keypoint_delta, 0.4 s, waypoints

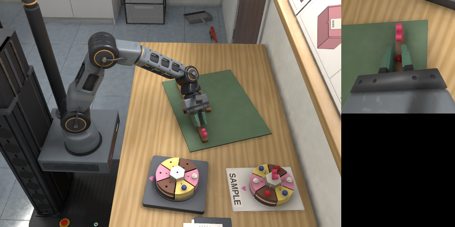R 116 954 876, 29 71 -64, -91 0 -40, 17. Base. Camera 1002, 0 72 70, 100 0 0

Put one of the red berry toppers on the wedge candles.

R497471488495498496502499501 B500500500
